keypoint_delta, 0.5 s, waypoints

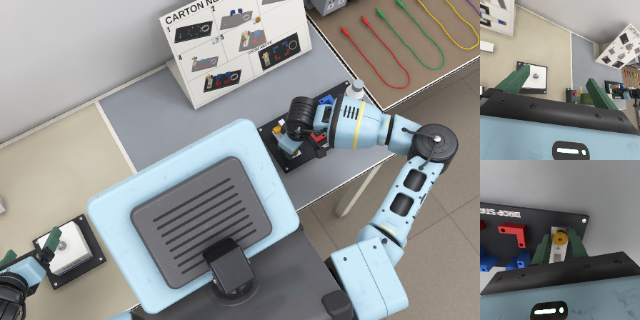R 152 1295 560, 0 100 -1, -64 0 -77, 35. L -436 1043 232, -3 64 77, 87 -36 33, 110. Base. Camera 1331, 0 93 38, 100 0 0

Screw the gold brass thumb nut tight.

R500501500478500473522500527 L500500500
